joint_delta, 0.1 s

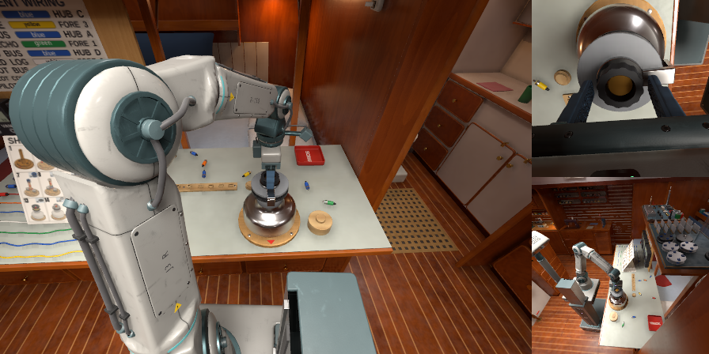R joints 73 11 -40 107 8 64 -119, -76 -408 214, 0 -1 -100, -4 100 -1, 64. Torso joints 556. Base. Head -89 43. Camera -75 67 653, 2 -73 -68, -100 -2 0

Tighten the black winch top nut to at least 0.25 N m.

R501502500497499504496500 B500500500
